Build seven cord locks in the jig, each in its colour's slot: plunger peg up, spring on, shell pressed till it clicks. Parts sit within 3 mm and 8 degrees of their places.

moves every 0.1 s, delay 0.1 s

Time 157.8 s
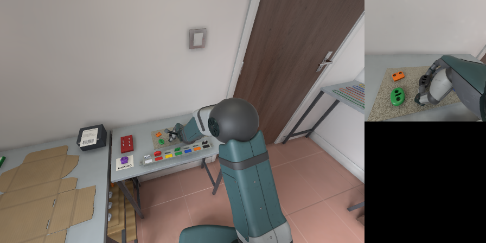C544 R482667388457590508515499599021t517521607i517571608m506544568e524555301 E507544

R509498500500468469500
R508499500503465470500
R508499499507464472500
R508500499511464474500
R508500498515464475500
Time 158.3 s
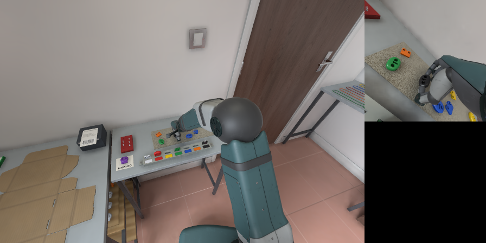C544 R488667388503600504459498591021t517521607i517571608m506544567e525555301 E507544

R509500498518465476500
R510501498523468477500
R510503498526472479500
R508507498523480484500
R506510498516488489500
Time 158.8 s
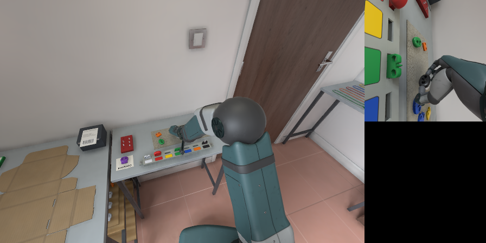C544 R494667389529582550415497553021t517521607i517571608m506544567e525553299 E507544

R504508499509494495500
R502503500503498498500
hold
hold
Rt500502499i500498499
